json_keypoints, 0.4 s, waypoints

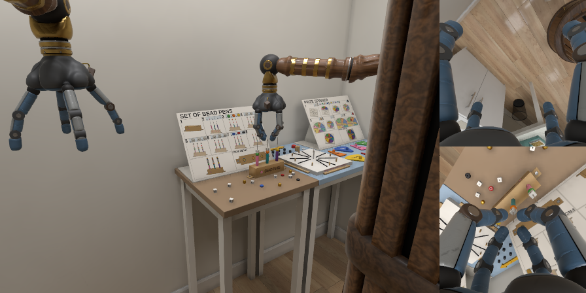R 598 -107 967, 0 0 -100, 99 13 0, 29, tips 0 -25 178, 24 0 178, 0 24 178, -24 0 178. L 420 572 1090, 0 0 -100, 26 -97 0, 195, tips 0 110 179, 110 0 179, 0 -110 179, -110 0 179. Base. Camera -261 470 1225, 89 -37 -28, -39 -92 -2
{"right": {"points": [598.1, -106.6, 1087.0, 573.7, -110.0, 967.1, 622.4, -103.6, 967.0], "thumb": [0.0, -24.8, 178.4], "index": [23.5, -0.4, 178.5], "middle": [0.3, 23.9, 178.2], "ring": [-23.8, -0.2, 178.3]}, "left": {"points": [420.0, 572.0, 1210.3, 447.8, 468.1, 1090.2, 391.4, 676.0, 1090.4], "thumb": [0.0, 109.7, 178.8], "index": [109.8, 0.0, 178.8], "middle": [0.0, -109.8, 178.8], "ring": [-109.8, 0.0, 178.8]}, "base": [0.0, 0.0, 0.000]}

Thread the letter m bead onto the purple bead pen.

{"right": {"points": [574.2, -136.5, 1110.3, 549.0, -145.8, 990.3, 599.0, -126.5, 990.3], "thumb": [0.0, -26.8, 178.5], "index": [26.6, -0.4, 178.7], "middle": [0.3, 26.8, 178.5], "ring": [-26.6, -0.2, 178.5]}, "left": {"points": [419.8, 571.9, 1210.4, 447.7, 468.0, 1090.2, 391.3, 675.9, 1090.6]}}
